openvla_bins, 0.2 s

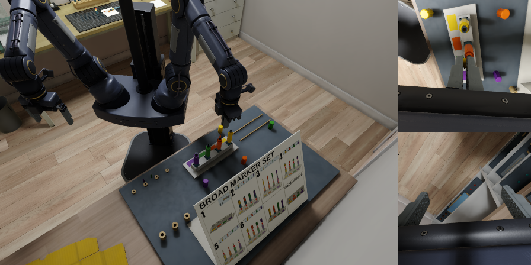R -527 -46 853, -2 62 79, 100 8 -4, 110. L 99 -33 897, -2 62 78, 39 73 -56, 5. Base. Camera 1726, 2 -62 -78

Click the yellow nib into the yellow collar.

128 128 128 128 128 128 255 146 127 143 128 128 128 0 128 128 128
